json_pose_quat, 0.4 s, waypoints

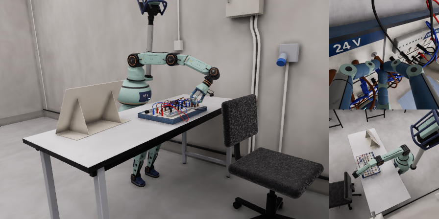R 582 -71 833, -39 -52 -76, -40 -64 65, 7, tips 0 -17 146, 8 1 142, -9 2 143. Base. Camera 1470 -1468 1174, -62 75 -23, 78 63 -3
{"arm": {"position": [0.582, -0.071, 0.833], "rotation": [0.328, 0.898, -0.269, -0.120], "gripper": 0.007, "thumb": [0.000, -0.017, 0.146], "index": [0.008, 0.001, 0.142], "middle": [-0.009, 0.002, 0.143]}, "base": [0.000, 0.000, 0.000]}

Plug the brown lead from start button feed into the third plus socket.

{"arm": {"position": [0.582, -0.070, 0.825], "gripper": 0.000, "index": [-0.002, 0.001, 0.137], "middle": [0.001, 0.001, 0.139]}}
